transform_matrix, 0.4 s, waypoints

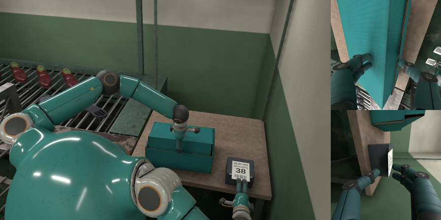R 430 -431 836, 97 16 -20, 20 5 98, 27, tips 0 -22 146, 12 22 146, -12 22 147. L 512 -133 921, 39 9 -91, -89 -21 -40, 61, tips 0 38 146, 12 -40 147, -12 -40 147. Base. Camera -460 -444 1756, 78 31 -55, 38 -93 1
right matrix: -0.171 0.196 0.966 0.430 0.985 0.050 0.165 -0.431 -0.016 0.979 -0.201 0.836; gripper: 0.027; thumb: 0.000 -0.022 0.146; index: 0.012 0.022 0.146; middle: -0.012 0.022 0.147
left matrix: 0.225 -0.891 0.394 0.512 -0.974 -0.206 0.092 -0.133 -0.001 -0.404 -0.915 0.921; gripper: 0.061; thumb: 0.000 0.038 0.146; index: 0.012 -0.040 0.147; middle: -0.012 -0.040 0.147
base: 0.000 0.000 0.000

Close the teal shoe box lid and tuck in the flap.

right matrix: -0.170 0.192 0.967 0.429 0.985 0.063 0.160 -0.430 -0.030 0.979 -0.200 0.837; gripper: 0.026
left matrix: 0.225 -0.897 0.380 0.503 -0.974 -0.207 0.090 -0.136 -0.002 -0.391 -0.920 0.896; gripper: 0.071; thumb: 0.000 0.044 0.146; index: 0.012 -0.045 0.146; middle: -0.012 -0.044 0.147
